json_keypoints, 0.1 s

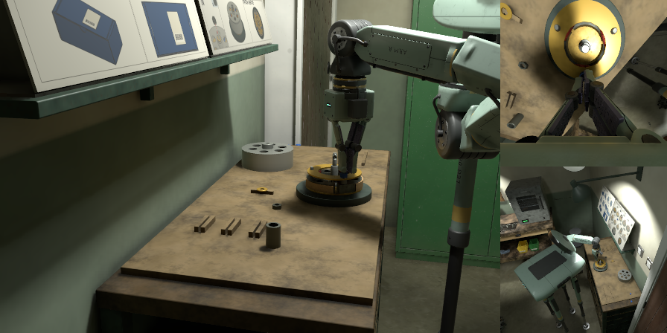R 501 -15 956, 0 0 -100, -100 0 0, 1. Camera 997 931 1244, -29 -92 -27, -95 30 -1
{"arm": {"points": [500.6, -14.5, 1076.4, 511.6, -14.8, 956.4, 490.2, -14.7, 956.3]}}

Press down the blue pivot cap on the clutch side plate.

{"arm": {"points": [500.7, -14.6, 1076.3, 510.9, -14.7, 956.3, 490.9, -14.7, 956.3]}}
